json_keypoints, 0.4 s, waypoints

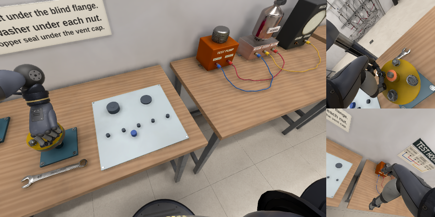R 478 -293 508, 0 0 -100, 100 0 0, 96, tips 15 -12 123, 21 106 124, 4 106 125, -13 107 122, -28 104 102. L 439 335 109, 0 0 -100, 100 5 0, 6, tips 18 -32 106, 18 -61 109, 7 -45 63, -10 -42 56, -22 -42 51. Camera 123 -13 607, 60 -10 -79, -17 -99 0
{"right": {"points": [478.4, -293.1, 628.4, 420.3, -292.9, 508.5, 536.3, -293.0, 508.4], "thumb": [14.9, -12.0, 123.1], "index": [21.1, 105.6, 124.2], "middle": [3.9, 106.3, 125.3], "ring": [-12.5, 106.7, 121.6], "little": [-28.1, 104.4, 102.2]}, "left": {"points": [439.2, 334.7, 228.6, 452.2, 335.8, 108.6, 426.0, 334.4, 108.6], "thumb": [18.0, -31.8, 106.3], "index": [17.8, -61.2, 108.7], "middle": [6.7, -44.9, 62.7], "ring": [-10.1, -41.8, 56.3], "little": [-21.8, -42.1, 51.3]}}

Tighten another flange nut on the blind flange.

{"right": {"points": [478.9, -292.3, 628.6, 420.9, -292.2, 508.7, 536.9, -292.2, 508.6]}, "left": {"points": [439.3, 335.6, 227.4, 449.4, 335.4, 107.5, 429.4, 336.8, 107.4], "thumb": [19.7, -51.2, 95.5], "index": [22.8, -40.1, 93.8], "middle": [6.7, -44.9, 62.6], "ring": [-10.4, -41.6, 56.6], "little": [-21.3, -41.8, 51.5]}}
